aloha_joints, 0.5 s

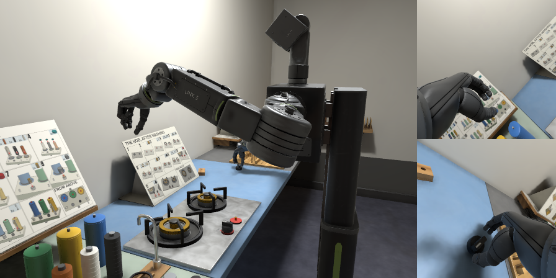R joints 59 87 -101 88 37 -30 84, 405 -593 39, 0 0 -100, 77 -64 0, 51, tips 13 8 104, 20 71 105, 5 71 105, -8 34 56, -18 33 50. L joints 96 102 -74 124 92 -52 11, 440 379 406, 34 -9 -94, -91 24 -35, 22, tips 13 -22 104, 20 -56 105, 5 -56 105, -8 -34 55, -18 -33 50. Torso joints 776. Base. Camera -47 1081 555, 35 -91 -21, -93 -36 0
[1.677, 1.783, -1.296, 2.172, 1.600, -0.903, 0.190, 0.27, 0.013, -0.022, 0.104, 0.020, -0.056, 0.105, 0.005, -0.056, 0.105, -0.008, -0.034, 0.055, -0.018, -0.033, 0.050, 1.029, 1.527, -1.755, 1.542, 0.639, -0.518, 1.465, 0.63, 0.013, 0.008, 0.104, 0.020, 0.071, 0.105, 0.005, 0.071, 0.105, -0.008, 0.034, 0.056, -0.018, 0.033, 0.050, 0.776, 0.000, 0.000, 0.000]

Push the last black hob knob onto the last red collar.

[1.677, 1.785, -1.296, 2.174, 1.601, -0.903, 0.190, 0.27, 0.013, -0.022, 0.104, 0.020, -0.056, 0.105, 0.005, -0.057, 0.105, -0.008, -0.034, 0.055, -0.018, -0.033, 0.050, 0.982, 1.471, -1.769, 1.482, 0.558, -0.479, 1.567, 0.63, 0.013, 0.008, 0.104, 0.020, 0.071, 0.105, 0.005, 0.071, 0.105, -0.008, 0.034, 0.055, -0.018, 0.033, 0.050, 0.777, 0.000, 0.000, 0.000]
